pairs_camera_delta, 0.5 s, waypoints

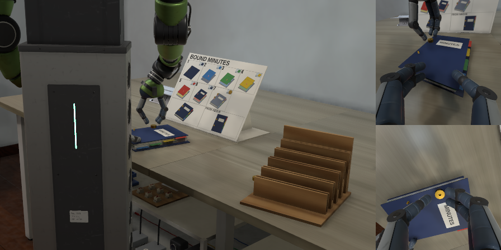R -132 -21 1885, 0 96 29, 95 -9 31, 26, tips 0 -22 145, 12 21 147, -12 21 147. L -200 37 1737, 49 18 85, 79 32 -52, 51, tips 0 35 146, 12 -33 147, -12 -33 147. Base. Camera 565, 2 -96 -28

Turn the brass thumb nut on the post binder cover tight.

R: position x=+3 y=+11 z=+3 rotation rx=-0.2 ry=-18.1 rz=-5.4 grip=-1 thumb thumb_x=+0 thumb_y=+0 thumb_z=-1 index index_x=+0 index_y=+0 index_z=+0 middle middle_x=+0 middle_y=+0 middle_z=+0 | L: position x=-3 y=+6 z=+0 rotation rx=+0.1 ry=-0.2 rz=+1.2 grip=+4 thumb thumb_x=+0 thumb_y=+4 thumb_z=+0 index index_x=+0 index_y=+0 index_z=+0 middle middle_x=+0 middle_y=+0 middle_z=+0 | base forward=+0 left=+0 turn_left=+0.0
